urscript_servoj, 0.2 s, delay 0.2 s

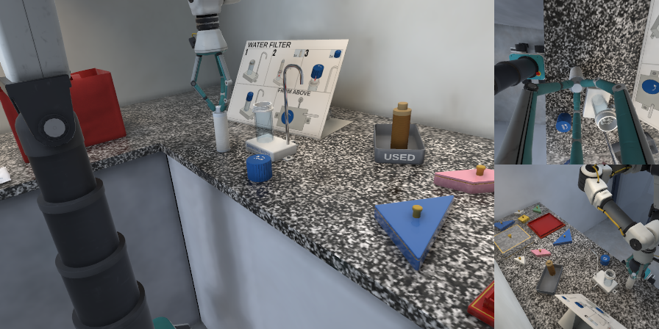R joints 91 11 -107 92 -89 74 -73, 433 93 134, 0 0 -100, 89 -45 0, 16, tips 0 -13 199, 13 8 199, -13 8 199. Torso joints 487. Base. Camera -75 -712 377, 54 74 -41, 78 -62 -10
servoj([1.5932, 0.2000, -1.8589, 1.6028, -1.5617, 1.2847, -1.2714])
rq_move(231)
set_thumb([0.000, -0.013, 0.199])
set_index([0.013, 0.008, 0.199])
set_middle([-0.013, 0.008, 0.199])
set_torso([0.487])
set_base([0.000, 0.000, 0.0000])

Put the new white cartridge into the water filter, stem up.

servoj([1.6352, 0.2117, -1.8268, 1.6240, -1.5234, 1.3233, -1.2714])
rq_move(253)
set_thumb([0.000, 0.001, 0.193])
set_index([-0.008, -0.005, 0.190])
set_middle([0.007, -0.004, 0.191])
set_base([0.000, 0.000, -0.0003])
